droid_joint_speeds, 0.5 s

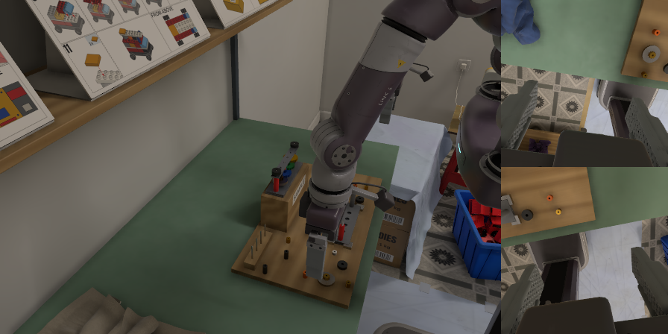R joints 12 16 26 124 0 14 -12, 331 -246 267, 0 0 -100, 0 -100 0, 94. L joints 35 25 26 104 0 25 -35, 354 393 261, 0 0 -100, 0 -100 0, 94. Torso joints 871. Base. Camera 253 937 789, 34 -77 -54, -91 -40 -1

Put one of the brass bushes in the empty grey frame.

[0.00, 0.00, 0.01, -0.01, 0.00, 0.00, 0.00, 0.00, 0.00, 0.00, 0.00, 0.00, 0.00, -0.01, 0.00, 0.00, -0.092, 0.000, 0.000, 0.000]
